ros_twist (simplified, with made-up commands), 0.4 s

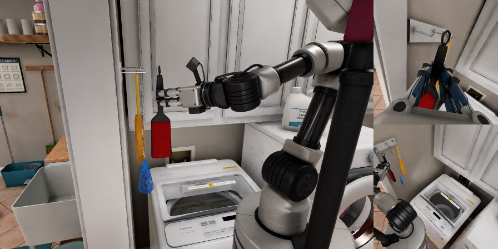R 419 1 1677, 89 -42 -18, -43 -90 0, 24. Camera 217 625 1802, 19 -93 -30, -98 -20 1

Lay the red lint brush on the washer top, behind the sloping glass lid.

twist: {linear: {x: -0.001, y: -0.001, z: -0.065}, angular: {x: 0.00, y: 0.00, z: 0.00}}
gripper: {position: 0.000}
